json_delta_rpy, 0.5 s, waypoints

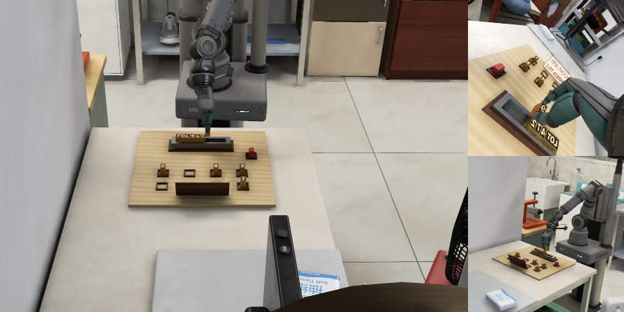R 424 18 85, 1 0 -100, 100 6 1, 8, tips 13 24 104, 13 52 105, 6 38 53. Camera 1970 111 1000, -84 -1 -55, -3 100 3

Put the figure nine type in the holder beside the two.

{"arm": {"position": {"x": -11.9, "y": 1.8, "z": -4.3}, "rotation": {"roll": -0.1, "pitch": 0.6, "yaw": 0.4}, "grip": 0.00, "thumb": {"thumb_x": 0.9, "thumb_y": 9.8, "thumb_z": -2.3}, "index": {"index_x": 1.4, "index_y": -10.2, "index_z": -3.1}, "middle": {"middle_x": 0.0, "middle_y": -0.5, "middle_z": 0.6}}}
